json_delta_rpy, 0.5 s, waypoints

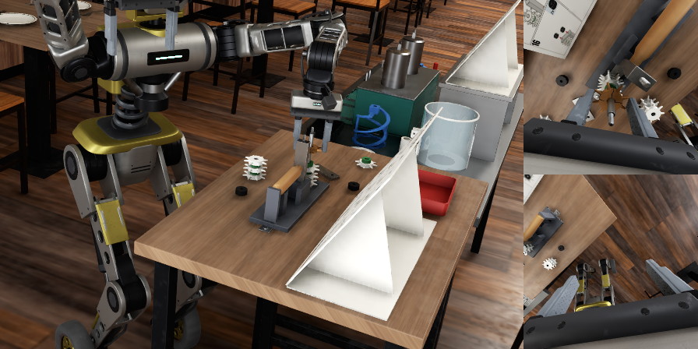R 445 -260 365, 0 0 -100, 0 -100 0, 110. L 505 146 116, 0 0 -100, -61 -79 0, 53. Base. Camera 1618 -905 741, -70 58 -42, 60 80 10

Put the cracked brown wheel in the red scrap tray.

{"left": {"position": {"x": -0.3, "y": 0.0, "z": 105.3}, "rotation": {"roll": 0.0, "pitch": 0.1, "yaw": 0.0}, "grip": 0.46}, "base": {"forward": -0.2, "left": 0.0, "turn_left": 0.0}}
